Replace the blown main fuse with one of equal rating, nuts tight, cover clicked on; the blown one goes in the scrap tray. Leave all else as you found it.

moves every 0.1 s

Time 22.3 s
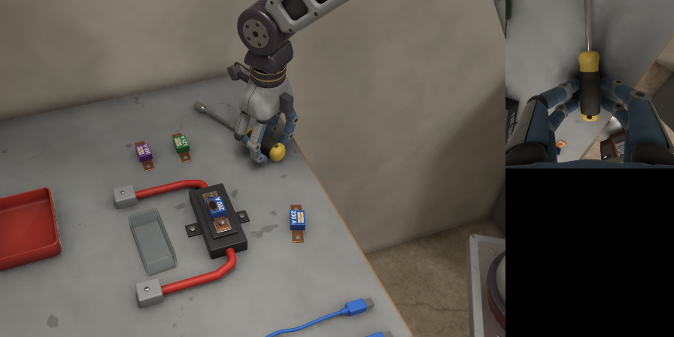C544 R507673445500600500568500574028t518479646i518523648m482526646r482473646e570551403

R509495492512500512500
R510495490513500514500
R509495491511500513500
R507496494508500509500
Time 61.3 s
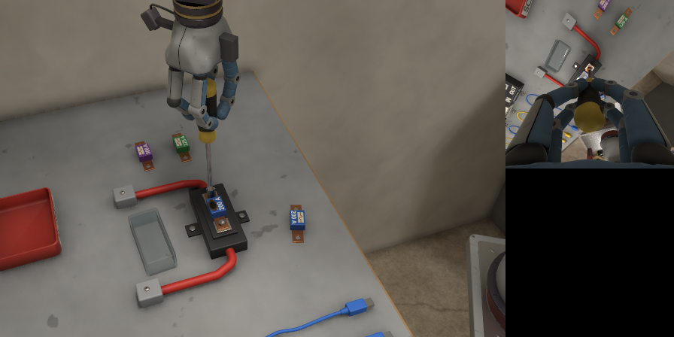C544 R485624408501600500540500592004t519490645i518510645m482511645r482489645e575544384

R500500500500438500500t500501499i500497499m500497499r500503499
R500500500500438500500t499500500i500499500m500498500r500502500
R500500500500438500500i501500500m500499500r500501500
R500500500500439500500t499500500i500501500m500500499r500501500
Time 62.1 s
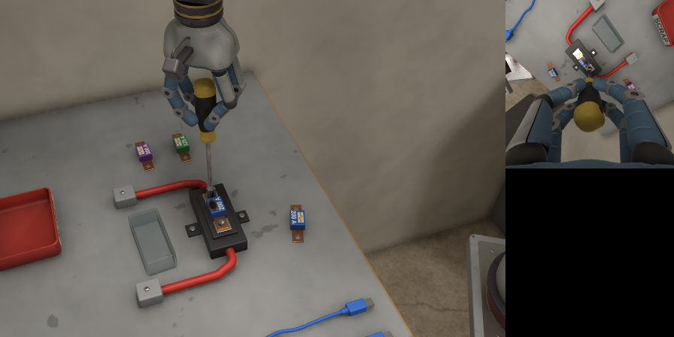C544 R485624408500600500402500520009t518487646i518512645m482513646r482487646e575544384

R500500500500438500500t500505498i500493497m500492497r500507497
R500500500500438500500t500507497i500490496m500490496r500510496
R500500500500439500500t500506498i500492497m500491497
R500500500500439500500t500505498m500493497r500507497
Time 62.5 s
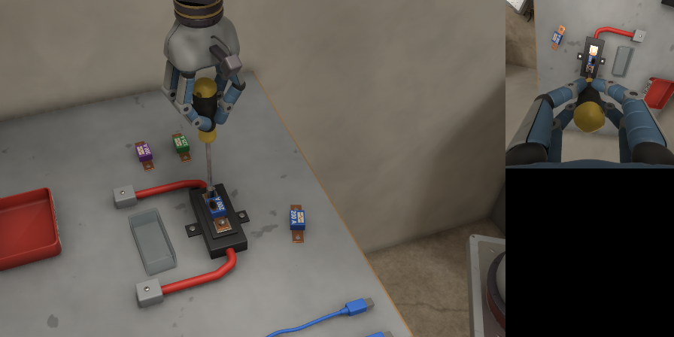C544 R485624408500600500423500436005t519489645i518510645m482511645r482489645e575544384

R500500500500438500500t500504499i500495498m500494498r500506498
R500500500501438500500t500502499i500496499m500496499r500504499
R500500500501438500500i500498499m500497499r500503499
R500500500500438500500t500501500i500499500m500498500r500502500
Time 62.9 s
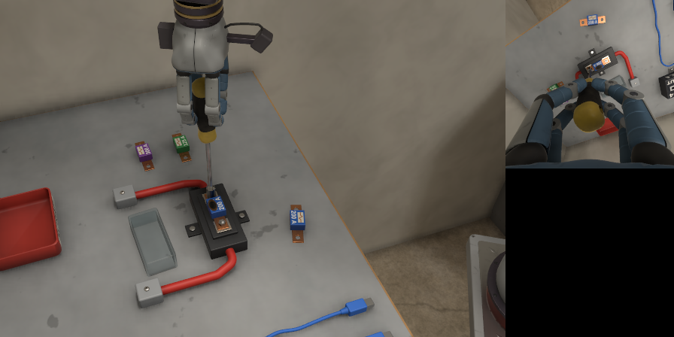C544 R485624408500600500490500400006t519489645i518511645m482512645r482489645e575544384

R500500500500439500500t499500500i501500500m500499500r500501500
R500500500500439500500
R500500499500440500500i500501500m501500500r500500499
R500500500500451500500t500499500m500501500r500499500
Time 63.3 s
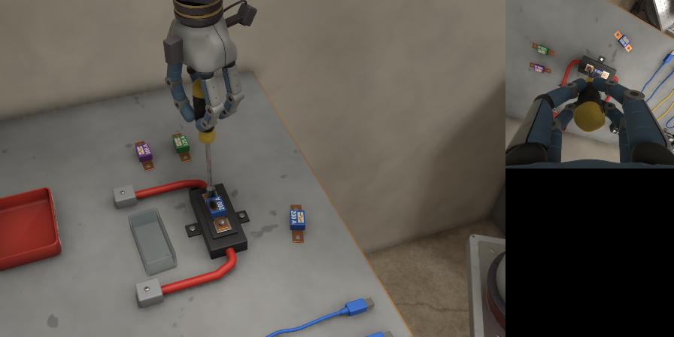C544 R485624408500600500571500429008t518488646i518512645m482512646r482488646e575544384

R500500500500465500500
R500500500500481500500t500501500i500498500m500498500r500502500
Rt500505499i500494498m500493498r500506498
Rt500507497i500491496m500490496r500510496
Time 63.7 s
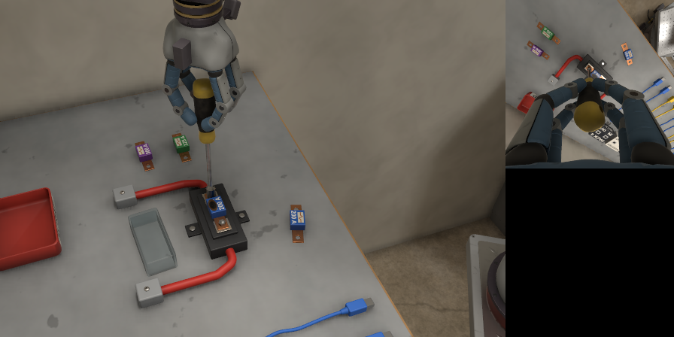C544 R485624408500600500590499456005t519489645i518510645m482511645r482489645e575544384

Rt500505498i500494498m500493497r500507497
Rt500502499i500497499m500497498r500503498
Rt500501500i500499500m500498500r500501500
Rt499500500i500499500m500499500r500501500
Rt500501500i500499500m500499500r500501500
R500500500500502500500t500501500i500500499m500500499r500501500
R500500500500504500500t500500499r500500499
R500500500500508500500i500501500m500501500r500499500
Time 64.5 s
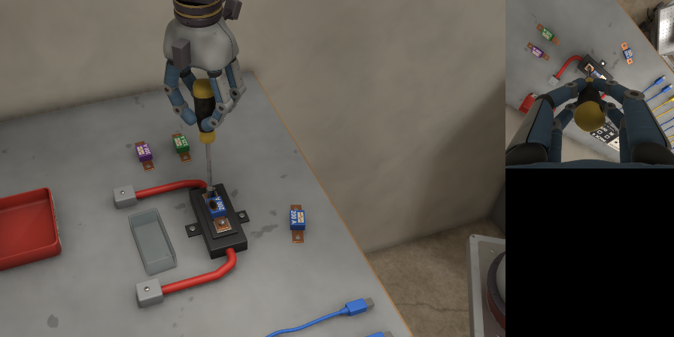C544 R485624408500600500589500454007t519488646i518511645m482513646r482488646e575544384

R500500500500518500500t500499500i500501500m500501500
R500500500500531500500t500497500i500504500m500503500r500497500
R500500500500545500500t500492500i500509500m500508500r500492500
R500500500500555500500t500491501i500508501m500508501r500492501
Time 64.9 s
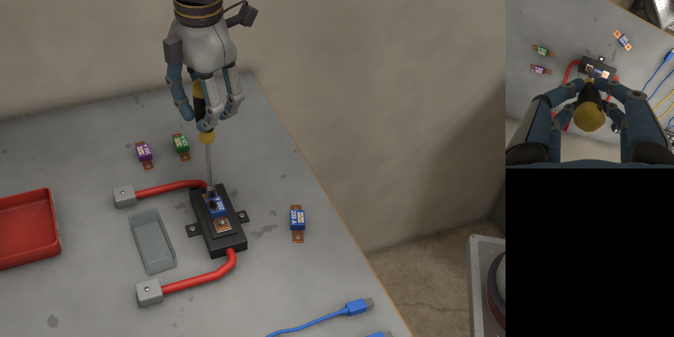C544 R485624408500600500569500427012t519486646i518514645m482515646r482486645e575544384

R500500500500560500500t500494501m500505501
R500500500500562500500t500498501
R500500500500562500500
R500500500500562500500
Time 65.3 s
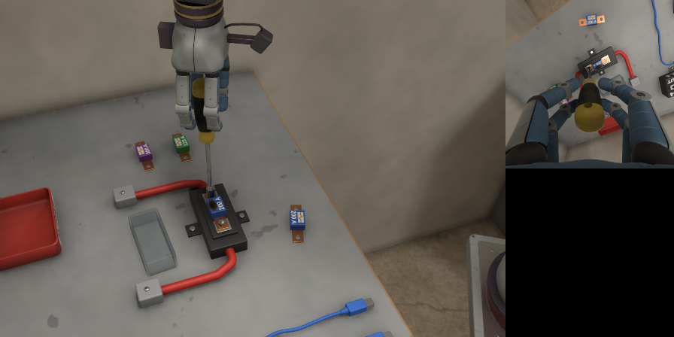C544 R485624408500600500478500402026t519478647i518520646m482521646r482479646e575544384

R500500500499562500500
R500500500499562500500i500501501
R500500500500561500500
R500500500500561500500
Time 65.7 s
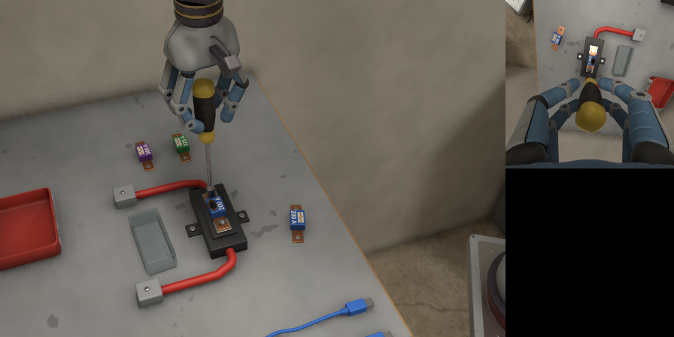C544 R485624408500600500410500456027t519478647i518521647m482521647r482479646e575544384

R500500500500562500500
R500500500499562500500
R500500500499562500500
R500500500500562500500
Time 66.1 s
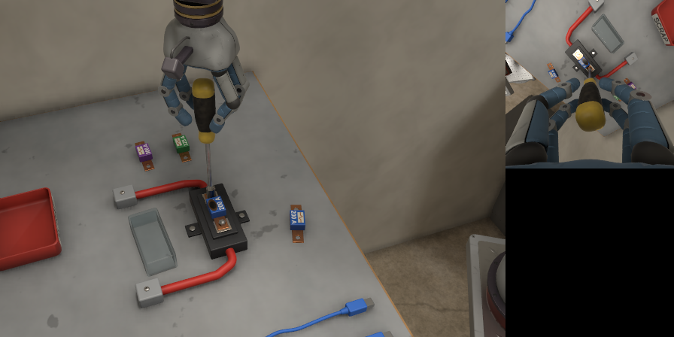C544 R485624408500600500409500542027t519478647i518522647m482521647r482479646e575544384

R500500500500561500500
R500500500500561500500
R500500500500562500500
R500500500500562500500
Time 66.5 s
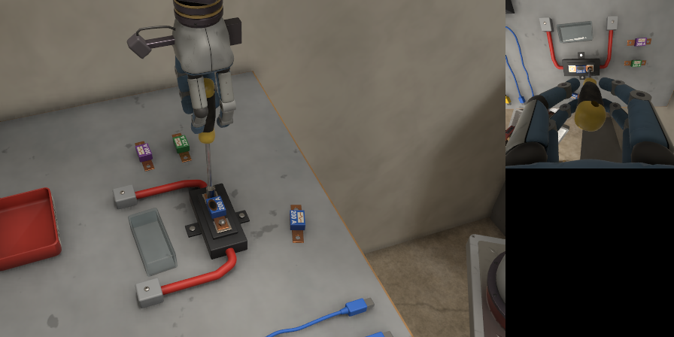C544 R485624408500600500476500597027t519478647i518522647m482521647r482479646e575544384

R500500500500562500500
R500500500500562500500
R500500500500561500500
R500500500500561500500
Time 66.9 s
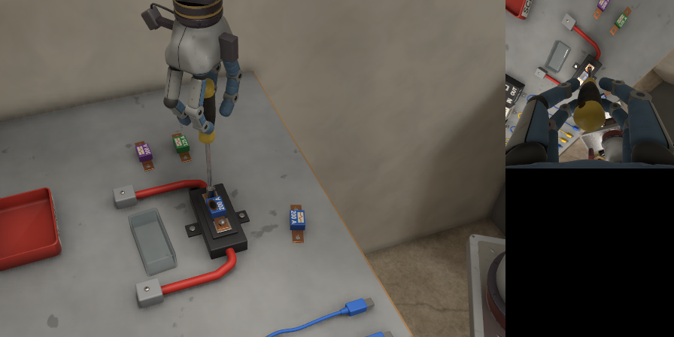C544 R485624408500600500560500580027t519478647i518522647m482521647r482479646e575544384

R500500500500562500500
R500500500500560500500
R500500500500549500500
R500500500500535500500
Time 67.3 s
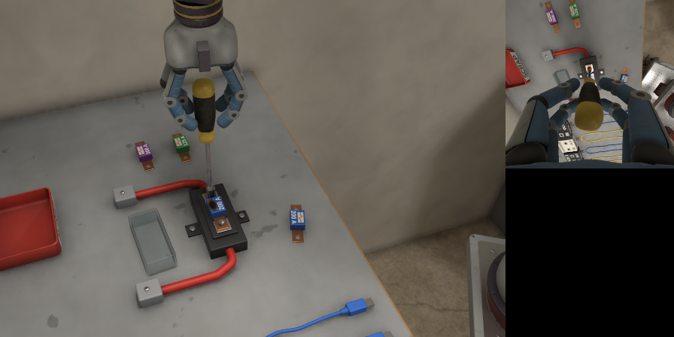C544 R485624408500600500599500517027t519478647i518522647m482521647r482479646e575544384

R500500500500518500500
R500500500500506500500
hold
hold
Rt500504500i500496500m500497500r500503500
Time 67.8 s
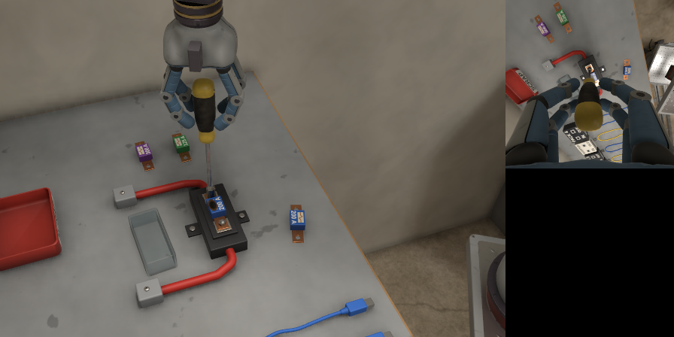C544 R485624408500600500600500493027t519478647i518522647m482521647r482479646e575544384

R500500500500499500500t500506500i500494500m500495500r500505500
R500500500500496500500t500506500i500494500
R500500500500492500500t500504500i500495500m500495500r500505500
R500500500500481500500t500507497i500489496m500490497r500509497
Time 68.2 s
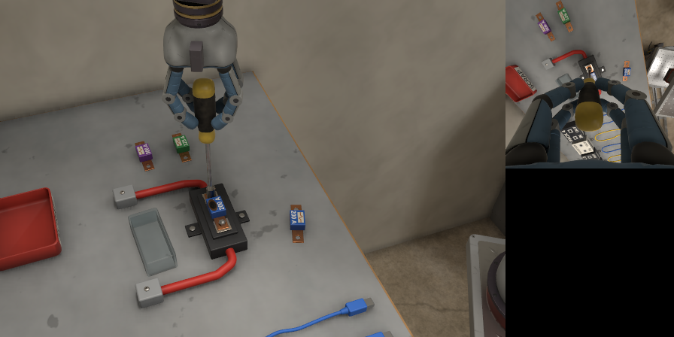C544 R485624408500600500600500499015t519485647i518515647m482516647r482484646e575544384

R500500500500469500500t500501500i500499500m500499500r500501500
R500500500500455500500t500504499i500494498m500495499r500505499
R500500500500445500500t500511496i500484493m500485494r500515494
R500500500500439500500t500515493i500478489m500479490r500522490
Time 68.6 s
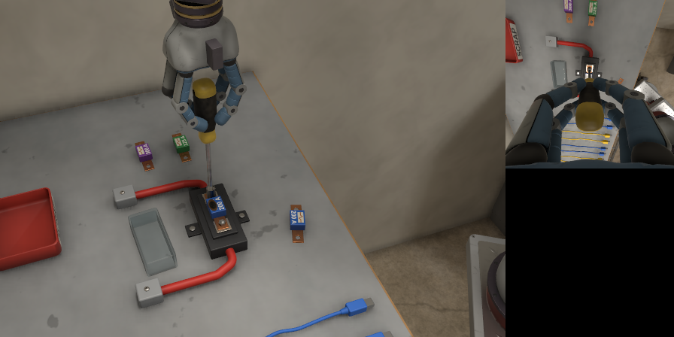C544 R485624408500600500583500556008t519488646i518512646m482512646r482487646e575544384

R500500500500438500500t499509496i500485494m500487494r500514494
R500500500500438500500t499505498i500490496m500492497r500509496
R500499500500438500500t499503499i500494498m500495498r500506498
R500499500500438500500t500502499i500496498m500497499r500504498
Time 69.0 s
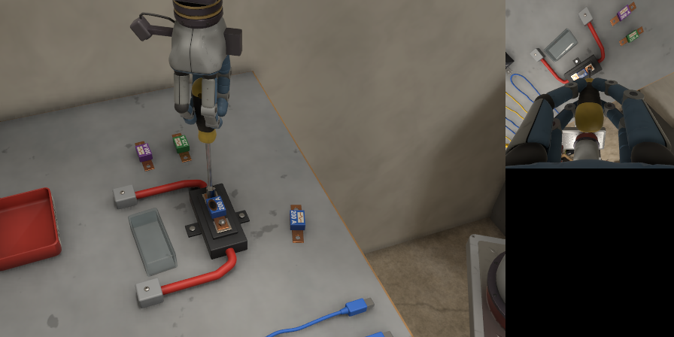C544 R485624408500600500519500598007t519489646i518511646m482512645r482488646e575544384

R500500500500439500500t500501499i500497499m500499499r500503499
R500500500500439500500i500498499r500502499
R500500500500438500500t499500500i500499500m500499500r500501500
R500500500500438500500t499501500i500497499r500503499
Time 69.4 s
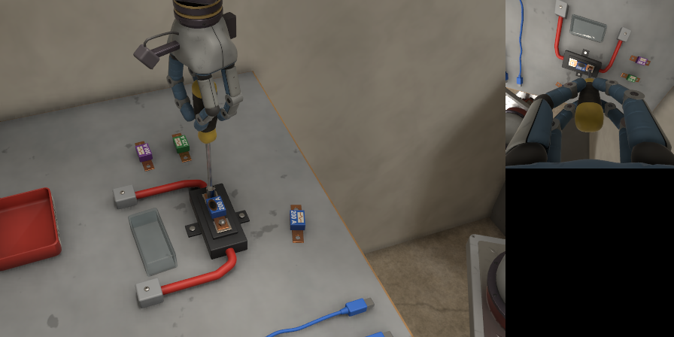C544 R485624408500600500427500569009t519488646i518512646m482513646r482487646e575544384

R500500500500438500500t499504499i500494498m500495499r500506498
R500500500500438500500t500504499m500496498
R500500500500438500500t500502499i500496499m500497499r500503499
R500500500500439500500t500501499i500498499m500499499r500502499
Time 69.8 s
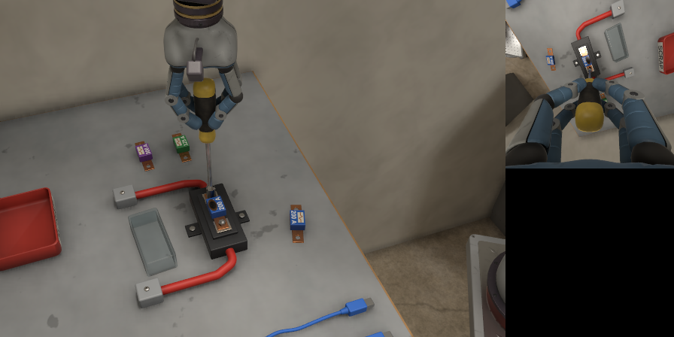C544 R485624408500600500401500486008t519488646i518512646m482513646r482487646e575544384

R500500500500439500500r500501500
R500500500500438500500t499500500i500499500m500501500
R500500500500438500500t500502500i500497499m500498500r500503499
R500500500501438500500t500504499i500493498m500494498r500507497
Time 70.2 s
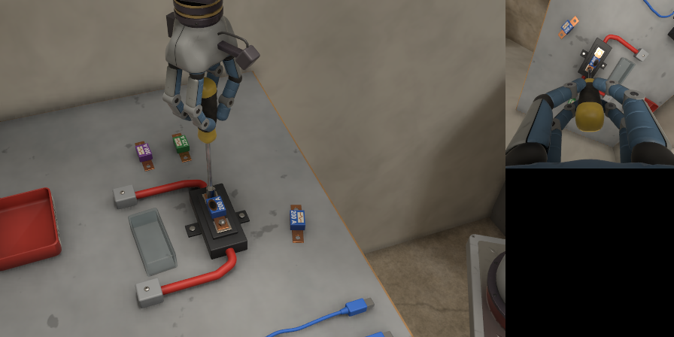C544 R485624408500600500448500414009t519488646i518513646m482514646r482487646e575544384

R500500500501438500500i500494498m500494498
R500500500500438500500t499502499i500496499m500497499r500504499
R500500500500438500500t499501499i500497499m500499499r500502499
R500500500500439500500t499500500i500498500m500499500
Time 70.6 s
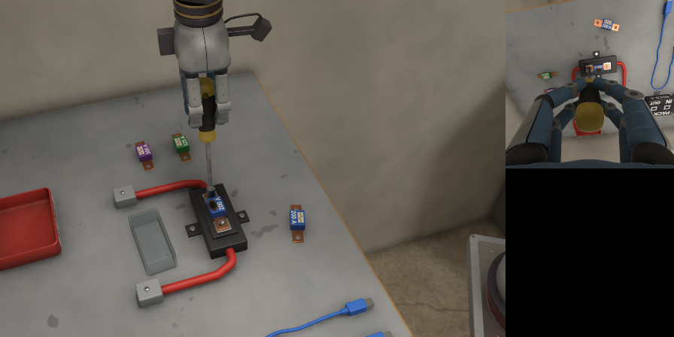C544 R485624408500600500534500406008t519488646i518512646m482513646r482487646e575544384

R500500500500441500500i500499500m500499500r500501500
R500500500500451500500m500499500
R500500500500465500500
R500500500500481500500i500499500m500501500
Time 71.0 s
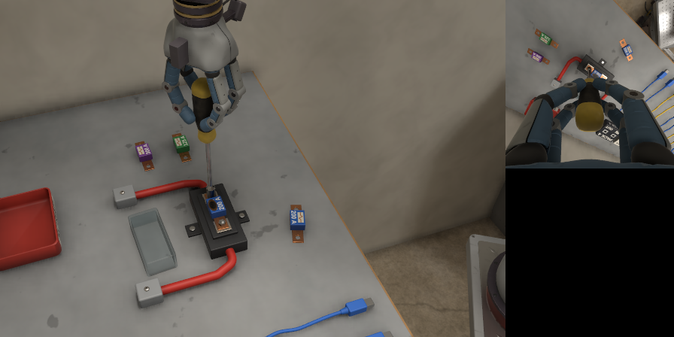C544 R485624408501600500587499451009t518487646i518512647m482513646r482486646e575544384

Rr500501500
Rt500499500i500500499
hold
Rr500500499
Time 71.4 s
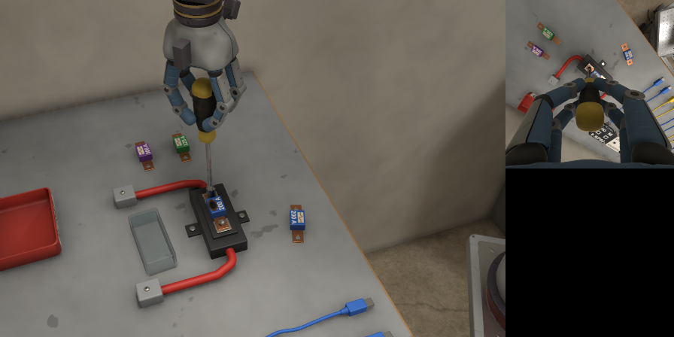C544 R485624408501600500590499456011t519487646i518513646m482514646r482487646e575544384

Rt500501500
Ri500498500m500499500r500501500
Ri500499500r500501500
R500500500500501500500t500499500i500501500m500501500r500500501
R500500500500504500500r500499500
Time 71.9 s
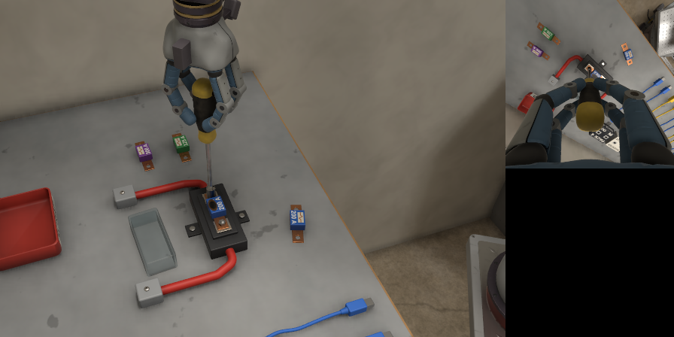C544 R485624408500600500590499456010t519487646i518513646m482514646r482486646e575544384

R500500500500508500500t500498500m500502500
R500500500500519500500t500498500i500502500m500502500r500498500
R500500500500531500500t500496500i500504500m500504500r500496500
R500500500500544500500t500494500i500508500m500508500r500493500
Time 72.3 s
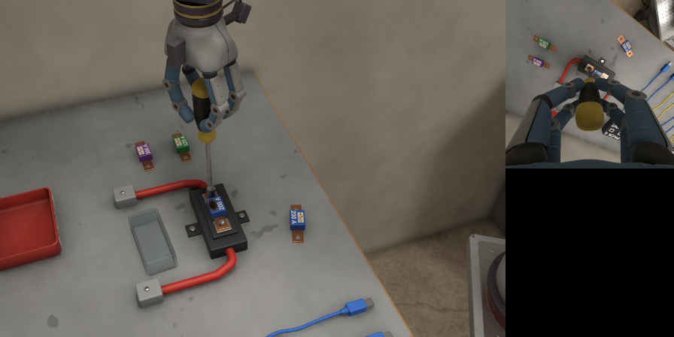C544 R485624408500600500574500433016t519484646i518516646m482516646r482484646e575544384

R500500500500553500500i500506500m500506500
R500500500500557500500t500497500m500503500
R500500500500558500500
R500500500500558500500t500499500
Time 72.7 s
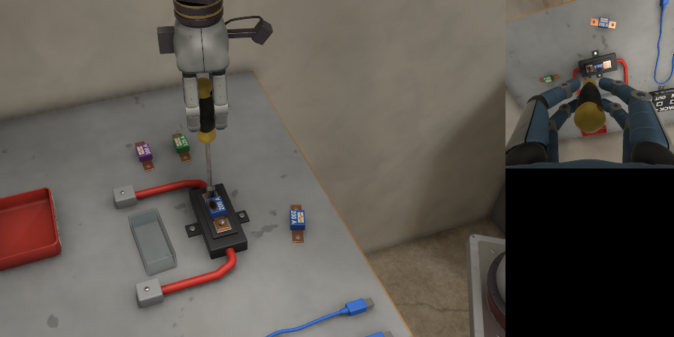C544 R485624408500600500515500401026t519479646i518521646m482522646r482479646e575544384

R500500500500558500500
R500500500500558500500
R500500500499559500500
R500500500499559500500
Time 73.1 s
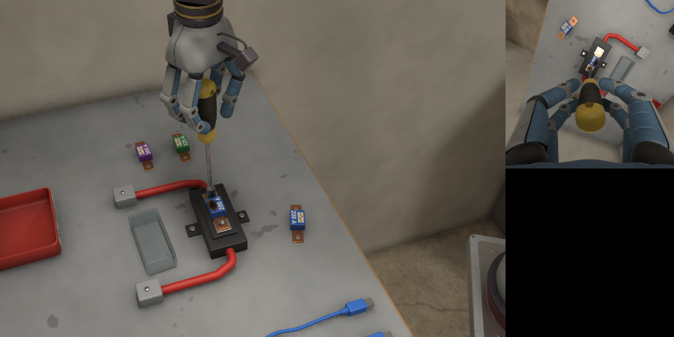C544 R485624408500600500428500430027t519479646i518521646m482522646r482479646e575544384

R500500500500558500500
R500500500500558500500
R500500500500559500500
R500500500500559500500
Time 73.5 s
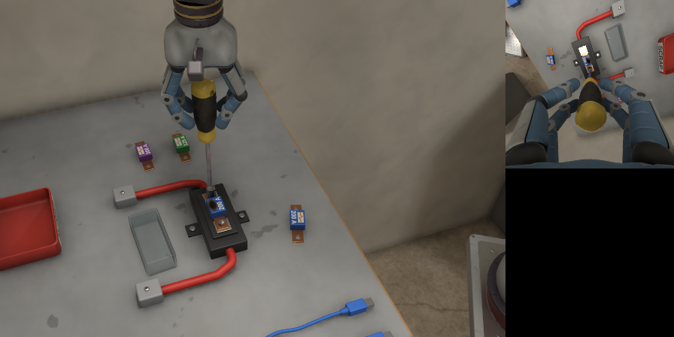C544 R485624408500600500400500508027t519479646i518521646m482522646r482479646e575544384

R500500499500556500500
R500500500500546500500
R500500500500534500500
R500500500500519500500
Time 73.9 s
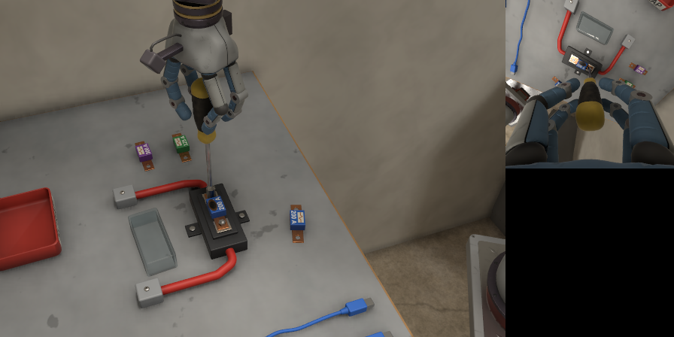C544 R485624408501600500427500568027t519479646i518521646m482522646r482479646e575544384

hold
hold
hold
Rt500510500i500492501m500493501r500508501
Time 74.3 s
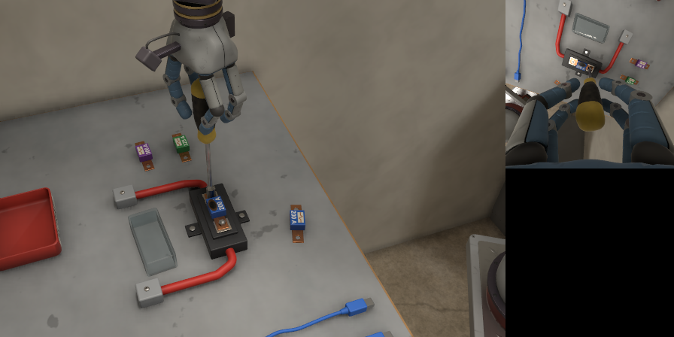C544 R485624408501600500431500572026t519479646i518521646m482521646r482479646e575544384

hold
Ri500491500m500492500r500509500
Rm500494499
Rt499503500i500494499m500493499r500505499
Rt499504499i500492497m500490498r500507498
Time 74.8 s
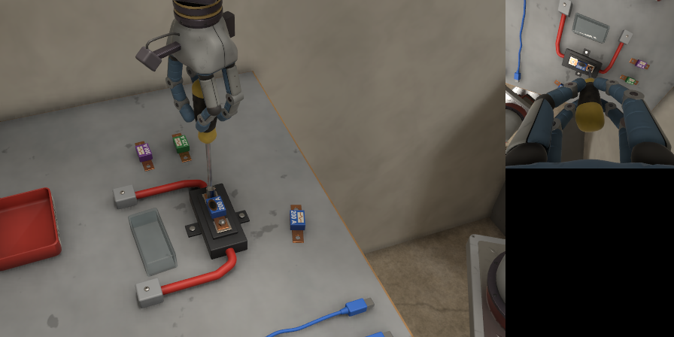C544 R485624408501600500431500572010t518487647i518513647m482514647r482486648e575544384

Rt499506499i500490497m500490498r500509497
Rt499507498i500489496m500489497r500511496
Ri500489496m500487496r500513495
Rt500508496i500489495m500486494r500515494
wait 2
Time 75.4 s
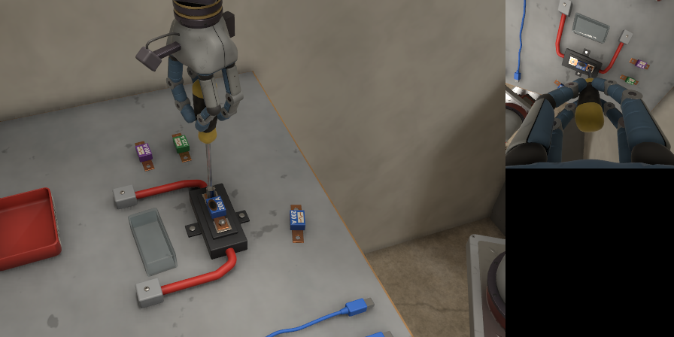C544 R485624408501600500431500572007t519488647i518511647m482513647r482487647e575544384

R500500500500488500500
R500500500500474500500
R500500500500461500500
R500500500500453500500
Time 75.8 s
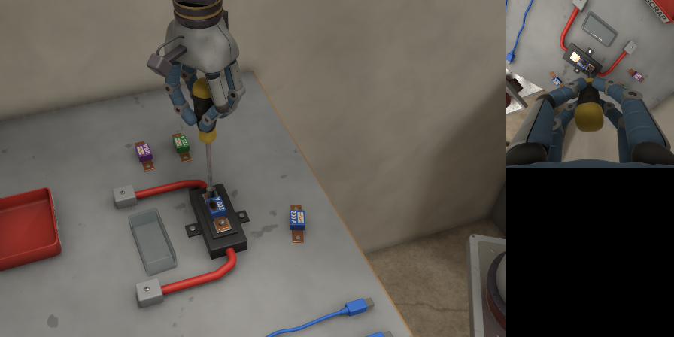C544 R485624408500600501411500546007t519489647i518511647m482512647r482487647e575544384

R500500500500450500500
R500500500500449500500
R500500500500449500500
R500500500500449500500
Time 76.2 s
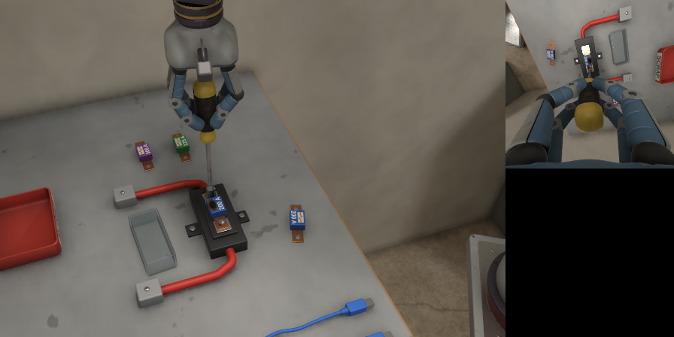C544 R485624408500600500403500475007t519489647i518511647m482512647r482487647e575544384

R500500500500449500500
R500500500500449500500
R500500500500450500500
R500500500500450500500
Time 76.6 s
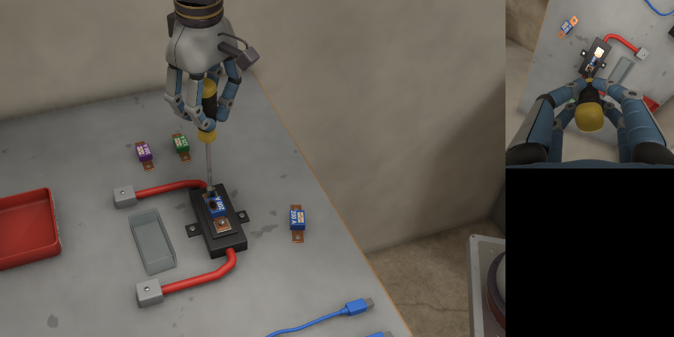C544 R485624408500600500438500422007t519489647i518511647m482512647r482487647e575544384

R500500500500449500500
R500500500500449500500
R500500500500449500500
R500500500501450500500
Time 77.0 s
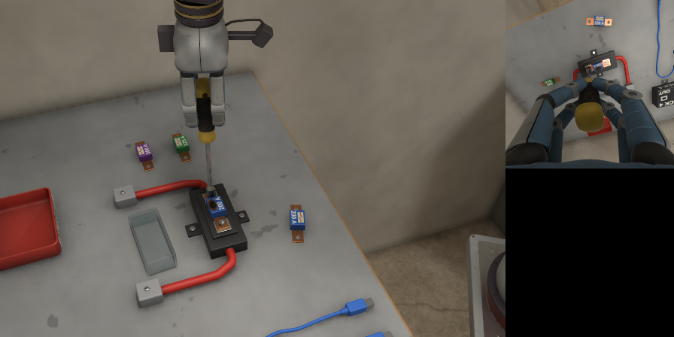C544 R485624408500600500515500401007t519489647i518511647m482512647r482487647e575544384

R500500500501457500500
R500500500500466500500
R500500500500481500500
R500500500500493500500
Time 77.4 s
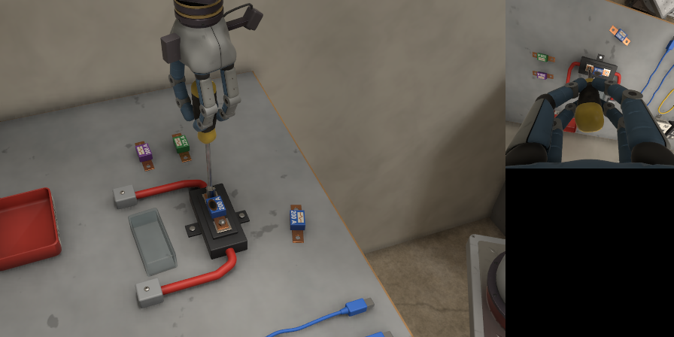C544 R485624408500600500560500420007t519489647i518511647m482512647r482487647e575544384

hold
hold
R500494500
R500488500500501500500
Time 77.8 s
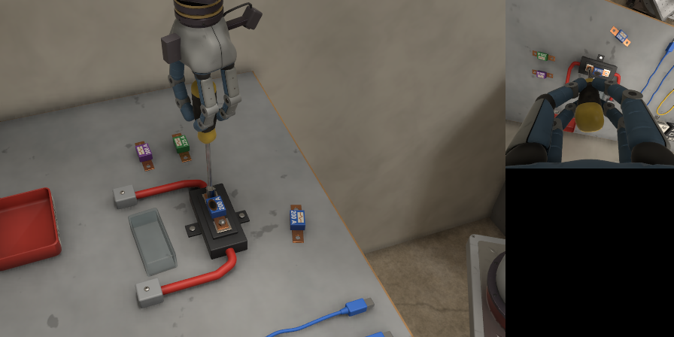C544 R485624408500600500561500421007t519489647i518511647m482512647r482487647e575544384

R501483499500506500500
R501483498500514500500
R501488497500529500500
R501496496500543500500
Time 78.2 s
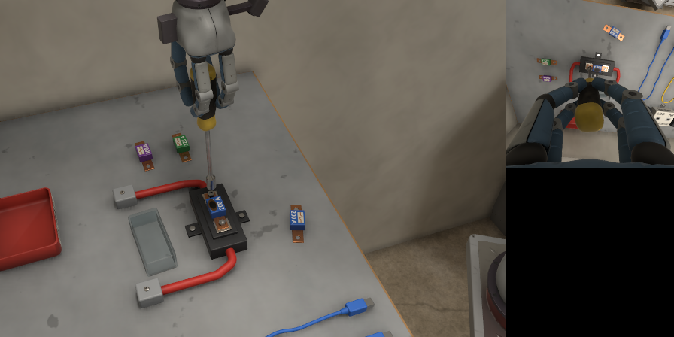C544 R485617408500600500542500409007t519489647i518511647m482512647r482487647e576544383

R502500494500550499500
R502500494500551499500
R502500494500551500500
R502500495499551500500
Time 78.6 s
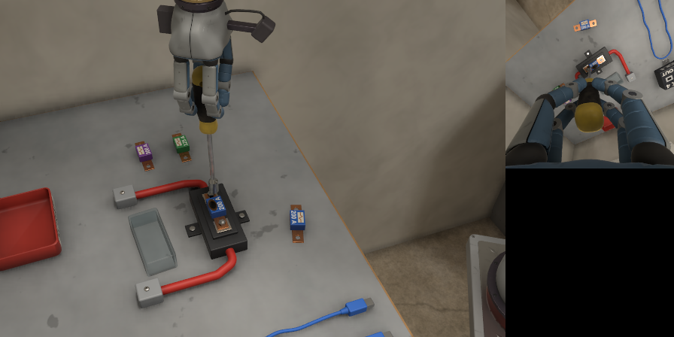C544 R486617406501600500480501402007t519489647i518511647m482512647r482487647e577543382

R502500495499552500500
R502500495500552500500
R502499494500551500500
R502499494500551500500
